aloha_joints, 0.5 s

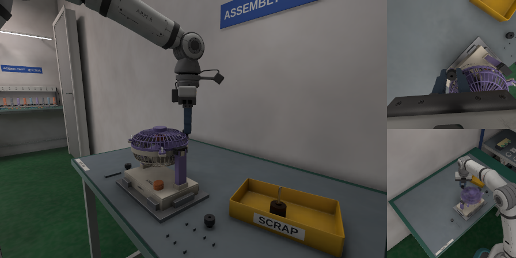R joints 30 27 86 0 68 29, 556 -282 168, -1 0 -100, -85 -53 0, 20. Torso joints 372. Base. Camera 98 -593 275, 83 53 -19, 54 -84 1
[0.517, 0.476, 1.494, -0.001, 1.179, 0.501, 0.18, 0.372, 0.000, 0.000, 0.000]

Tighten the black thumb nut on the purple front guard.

[0.507, 0.476, 1.495, -0.004, 1.176, -0.446, 0.32, 0.372, 0.000, 0.000, 0.000]
